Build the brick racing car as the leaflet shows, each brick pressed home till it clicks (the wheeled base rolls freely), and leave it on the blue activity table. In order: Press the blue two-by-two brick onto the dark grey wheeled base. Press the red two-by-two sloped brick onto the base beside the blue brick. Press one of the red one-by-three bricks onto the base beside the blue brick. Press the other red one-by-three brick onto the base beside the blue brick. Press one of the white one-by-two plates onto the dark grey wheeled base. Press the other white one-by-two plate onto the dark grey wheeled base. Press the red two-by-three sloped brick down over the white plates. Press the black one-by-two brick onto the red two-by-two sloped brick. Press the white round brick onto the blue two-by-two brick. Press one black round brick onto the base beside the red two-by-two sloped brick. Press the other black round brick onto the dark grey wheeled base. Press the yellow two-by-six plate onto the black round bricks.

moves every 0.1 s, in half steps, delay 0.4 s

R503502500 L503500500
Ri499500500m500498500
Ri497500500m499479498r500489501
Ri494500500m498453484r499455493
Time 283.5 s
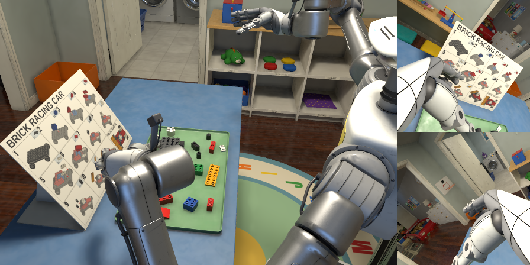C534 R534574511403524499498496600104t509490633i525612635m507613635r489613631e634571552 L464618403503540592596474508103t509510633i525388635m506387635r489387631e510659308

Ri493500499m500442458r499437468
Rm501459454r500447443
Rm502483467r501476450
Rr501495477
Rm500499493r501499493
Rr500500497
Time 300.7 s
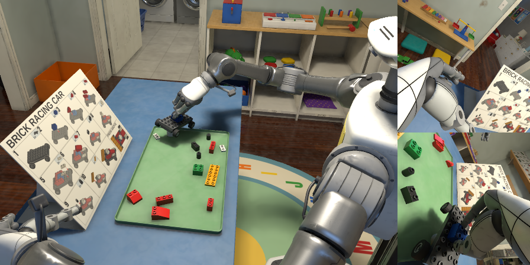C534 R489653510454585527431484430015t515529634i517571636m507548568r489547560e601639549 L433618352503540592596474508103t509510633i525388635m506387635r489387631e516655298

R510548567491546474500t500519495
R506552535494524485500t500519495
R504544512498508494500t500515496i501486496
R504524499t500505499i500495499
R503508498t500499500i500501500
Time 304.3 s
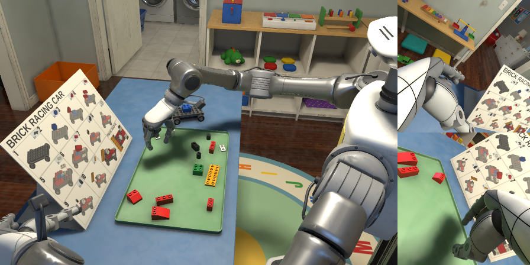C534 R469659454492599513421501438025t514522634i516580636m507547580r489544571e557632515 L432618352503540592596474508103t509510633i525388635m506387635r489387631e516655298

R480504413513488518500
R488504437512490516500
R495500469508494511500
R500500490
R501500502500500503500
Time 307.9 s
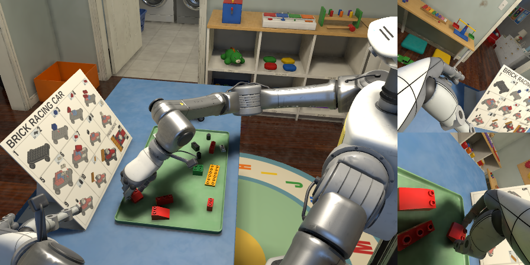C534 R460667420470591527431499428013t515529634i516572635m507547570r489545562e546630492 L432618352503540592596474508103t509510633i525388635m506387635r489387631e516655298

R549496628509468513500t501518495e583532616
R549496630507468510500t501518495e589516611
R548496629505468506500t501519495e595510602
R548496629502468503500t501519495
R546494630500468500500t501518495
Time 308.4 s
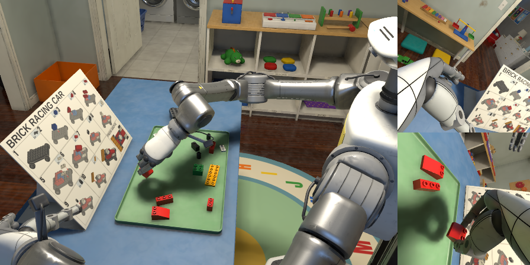C534 R468660443448580531447498415014t515529634i516571635m507548568r489546560e561634520 L433618352503540592596474508103t509510633i525388635m506387635r489387631e516655298

R544494631498468497500t501518495
R544492631497468492500t501518495
R543492630498468491500t501518495e555496534
R543492630499470488500t501518495
R542494631499470486500t501518495
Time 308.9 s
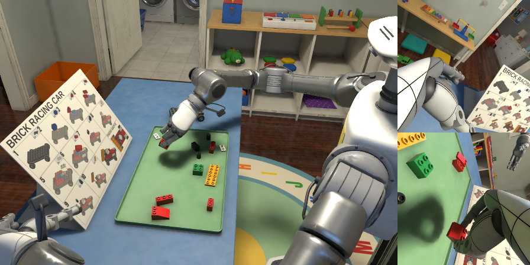C534 R480658476438577516474500403014t515529634i516572635m507549568r489547560e586637542 L433618352503540592596474508103t509510633i525388635m506387635r489387631e516655298

R540492629500468483500t501518495
R542492628501468482500t501518495
R539492620505472479500t501518495
R534494607505474476500t501518495
R525500578505480479500t501519495
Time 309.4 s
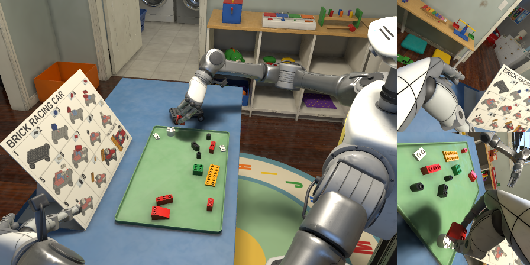C534 R492656509443582498503499400014t515529634i516572635m507549568r489547560e596635548 L433618352503540592596474508103t509510633i525388635m506387635r489387631e516655298

R518506551504488482500t501519495
R510506527504494489500t501518495
Rt501518495
R503502500t501518495
Rt501518495
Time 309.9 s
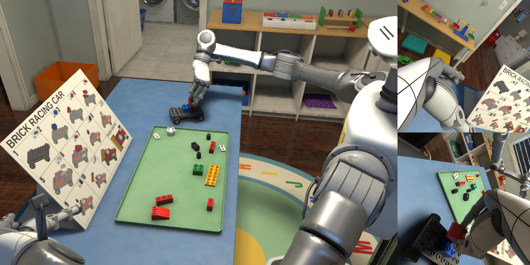C534 R501655534460591488525498403014t515529634i516572635m507549568r489547560e590625547 L432618352503540592596474508103t509510633i525388635m506387635r489387631e516655298

R503502500t500518495
R503510500502502499500t500519495
R502518499t500519494
R502522499t500519494
R502522499t500518495
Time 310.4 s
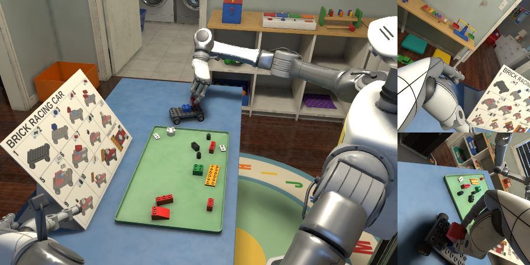C534 R501656537463592489527499404014t515529634i516572635m507549568r489547560e589624547 L433618352503540592596474508103t509510633i525388635m506387635r489387631e516655298

R503520500t500518495
R500516500t500518495
R500514500t500518495
R503510500t500518495
R504506502t500518495
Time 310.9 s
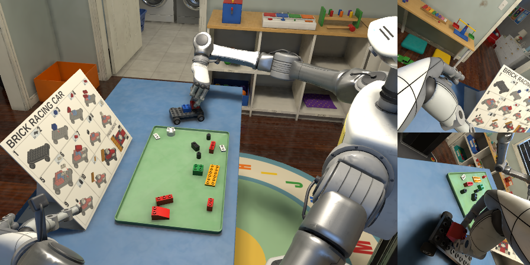C534 R501660537463592490526500404014t515530634i516572635m507549568r489547560e590626547 L432618352503540592596474508103t509510633i525388635m506387635r489387631e516655298

R503504500t500518495
Rt500518495
Rt500518495
Rt500518495
Rt500521493i503479493
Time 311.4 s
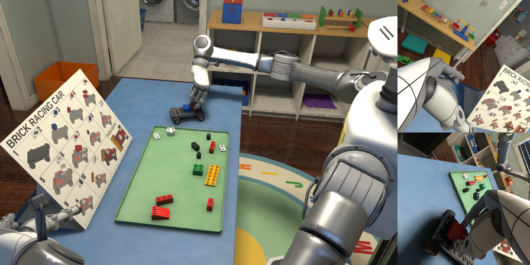C534 R501662537463592490526500404014t515530634i516572635m507549568r489547560e589627547 L433618352503540592596474508103t509510633i525388635m506387635r489387631e516655298

Rt501526491i504475491
R502506499t501526491i504474491
R503508500t501526491
R503512500t501526491
R504514502t501526491
R503516500t501526491
R503518500t501526491
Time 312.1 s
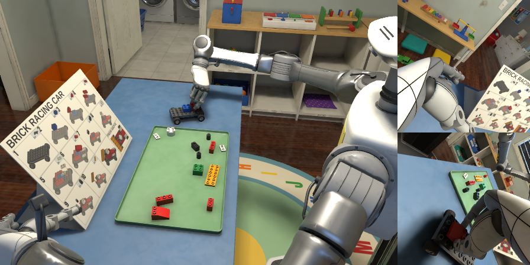C534 R501662536463592490526500404014t515530634i516571635m507549568r489547560e589627547 L433618352503540592596474508103t509510633i525388635m506387635r489387631e516655298

R503518500t500526491
Rt500526491
Rt500526491
R501508502t500526491
R501502502t500526491
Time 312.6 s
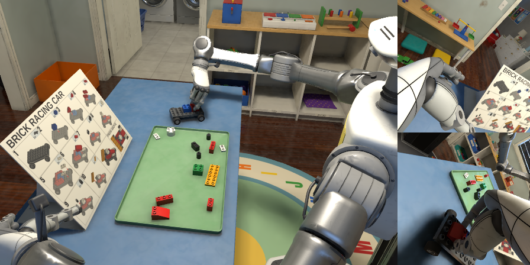C534 R501663536463592490526500404014t515530634i516571635m507549568r489547560e590628547 L433618352503540592596474508103t509510633i525388635m506387635r489387631e516655298

R503502500t500526491
R503502500t500526491
Rt500526491
Rt500526491
Rt500520494i504480494
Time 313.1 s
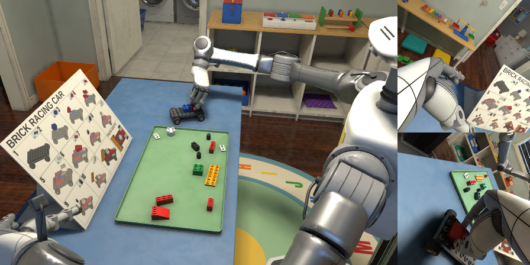C534 R501663536463592490526500404014t515530634i516571635m507549568r489547560e589628547 L432618352503540592596474508103t509510633i525388635m506387635r489387631e516655298

Rt500507499i501493499
Rt500499500i500501500
hold
hold
Rt500499500i500500499
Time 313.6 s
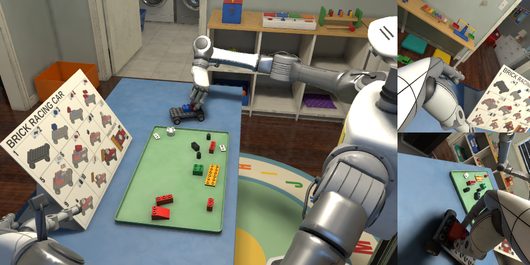C534 R501663537463592490526500404015t515529634i516572636m507549568r489547560e589628547 L433618352503540592596474508103t509510633i525388635m506387635r489387631e516655298

Rt500497500i500502500
Rt499494500i500505500m500499504r500499503
Rt499495500i500505500m500499506r500499506
Ri500503500m500500506r500499506
R503496498t500499500m499500507r500499506
R505478494500502500500m499500506r500499505
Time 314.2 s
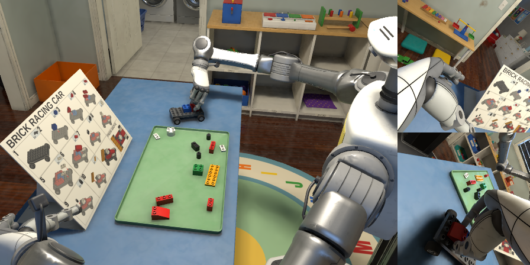C534 R501663537463592490526500404020t514525634i516576635m507548568r489546561e590628547 L433618352503540592596474508103t509510633i525388635m506387635r489387631e516655298

R508462484500504500500t499498500i500502500m500499505r500498504
R518468447502512499500t499495500i500505500m500500502
R530484409500522497500t499492500i500508500m500500501
R539498384500528497500m500500501
R542506375499530496500e542524514
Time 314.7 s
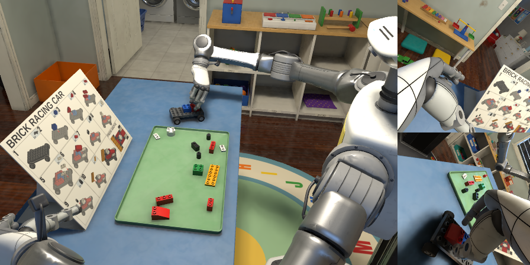C534 R501659535463593490525500403025t514522634i516580635m507547579r489544570e591626547 L432618352503540592596474508103t509510633i525388635m506387635r489387631e516655298

R542510372496530495500e530524507
R542512372496530495500
R540510379498528497500
R537508388496524498500
R530508413496518498500
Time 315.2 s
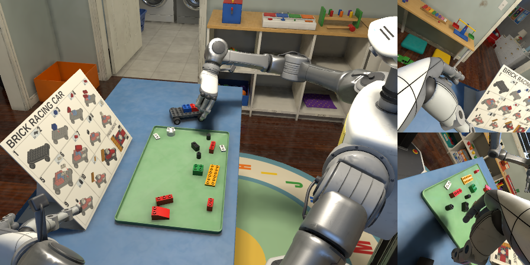C534 R511658503466594502498501400037t513514634i516588635m507547580r489543571e602630552 L433618352503540592596474508103t509510633i525388635m506387635r489387631e516655298

R522506439496514498500
R512504469
R506502488497502500500
hold
hold
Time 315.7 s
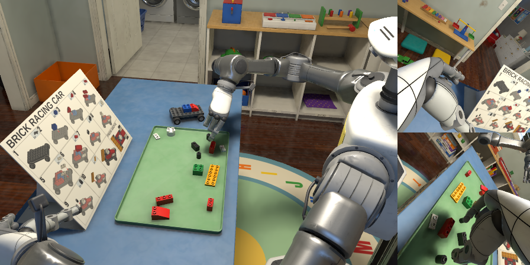C534 R518660482469595508480501402037t513514634i516588635m507547580r489543571e602629552 L433618352503540592596474508103t509510633i525388635m506387635r489387631e516655298

R502516499
R500532497498500501500
R500540497
R502538499
R503532500
